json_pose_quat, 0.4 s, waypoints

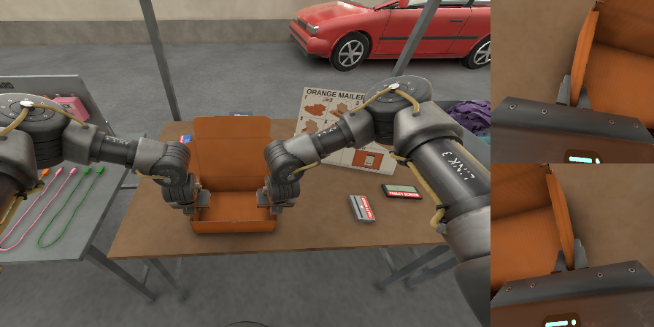R 508 -134 31, 34 -3 -94, -7 -100 0, 8. L 528 119 30, 34 -2 -94, -8 -100 0, 9. Base. Camera 130 -7 617, 71 -7 -70, -9 -100 0
{"right": {"position": [0.508, -0.134, 0.031], "rotation": [0.008, 0.984, -0.035, 0.174], "gripper": 0.008}, "left": {"position": [0.528, 0.119, 0.030], "rotation": [0.005, 0.984, -0.037, 0.172], "gripper": 0.009}, "base": [0.000, 0.000, 0.000]}

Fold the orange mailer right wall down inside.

{"right": {"position": [0.508, -0.134, 0.017], "rotation": [0.004, 0.984, -0.033, 0.173]}, "left": {"position": [0.530, 0.119, 0.016], "rotation": [0.006, 0.985, -0.037, 0.170], "gripper": 0.008}}
